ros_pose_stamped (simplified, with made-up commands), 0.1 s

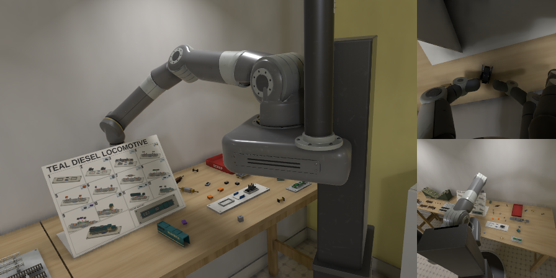R 751 -95 42, 0 0 -100, 63 77 0, 23, tips 0 -24 158, 30 125 157, 0 22 160, -30 124 158. Base. Camera -180 792 596, 48 -83 -29, -87 -48 -9
pose: {position: {x: 0.7505, y: -0.0946, z: 0.0422}, orientation: {x: 0.336, y: 0.942, z: 0.002, w: 0.000}}
gripper: {position: 0.0234}
thumb: {thumb_x: 0.0000, thumb_y: -0.0245, thumb_z: 0.1576}
index: {index_x: 0.0303, index_y: 0.1245, index_z: 0.1571}
middle: {middle_x: 0.0000, middle_y: 0.0223, middle_z: 0.1601}
ring: {ring_x: -0.0303, ring_y: 0.1238, ring_z: 0.1578}
base: {forward: 0.0000, left: 0.0000, turn_left: 0.000}

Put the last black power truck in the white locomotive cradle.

pose: {position: {x: 0.7506, y: -0.0946, z: 0.0361}, orientation: {x: 0.336, y: 0.942, z: 0.001, w: 0.000}}
gripper: {position: 0.0130}
thumb: {thumb_x: 0.0000, thumb_y: -0.0184, thumb_z: 0.1576}
index: {index_x: 0.0303, index_y: 0.1250, index_z: 0.1567}
middle: {middle_x: 0.0000, middle_y: 0.0173, middle_z: 0.1601}
ring: {ring_x: -0.0303, ring_y: 0.1245, ring_z: 0.1572}
base: {forward: 0.0002, left: 0.0000, turn_left: -0.001}
